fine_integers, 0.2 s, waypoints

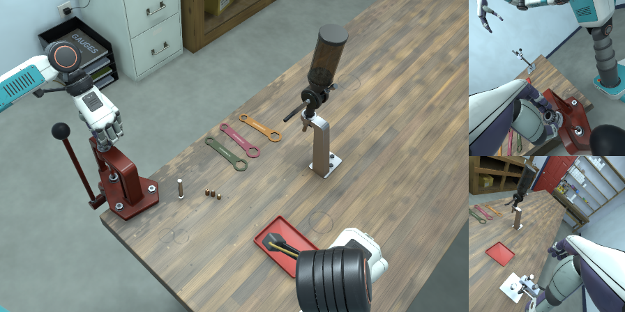R 520 -233 437, 0 0 -100, 100 0 0, 93, tips 15 -10 122, 21 103 119, 4 105 123, -13 105 119, -28 101 98. L 499 400 208, 0 0 -100, 2 100 0, 28, tips 15 -26 122, 21 -68 123, 4 -69 123, -13 -69 120, -27 -73 108. Camera 205 -257 1085, 46 36 -81, 68 -73 6
51975,-23311,43691,-22211,-22194,6,9310,1483,-973,12204,2128,10338,11906,394,10507,12291,-1255,10536,11947,-2837,10149,9843,49895,40013,20759,365,31394,-16,2797,1516,-2562,12198,2067,-6799,12338,401,-6920,12294,-1259,-6877,11977,-2723,-7287,10781

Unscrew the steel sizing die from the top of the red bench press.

51949,-23280,43699,-22214,-22196,3,9310,1481,-970,12205,2128,10337,11907,393,10506,12291,-1256,10535,11947,-2838,10148,9843,49863,40073,20723,-1663,31354,-24,768,1516,-3061,12199,2067,-6248,12286,396,-6416,12294,-1259,-6328,11977,-2723,-6650,10783
